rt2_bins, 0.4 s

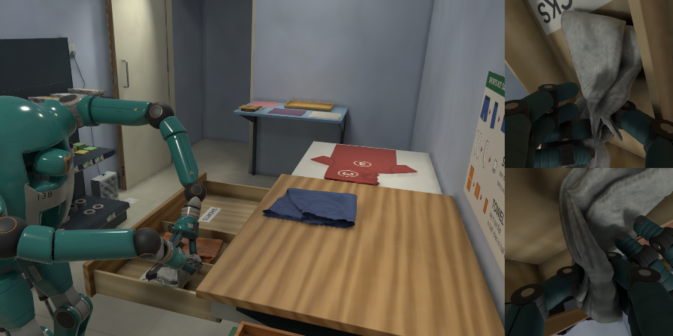R 604 -15 813, 13 73 -68, -87 41 28, 0, tips 0 -7 146, 12 4 147, -12 6 147. L 561 8 791, 7 -68 -73, 44 68 -59, 21, tips 0 19 145, 12 -18 146, -12 -18 146. Base. Camera 1058 -954 1476, -26 91 -33, 96 29 3

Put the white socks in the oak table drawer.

0 128 128 128 128 128 128 255 128 128 128 128 128 128 128 128 128 127 131 132 128 128 128 212 128 128 128 128 129 128 128 129 128 128 128 128
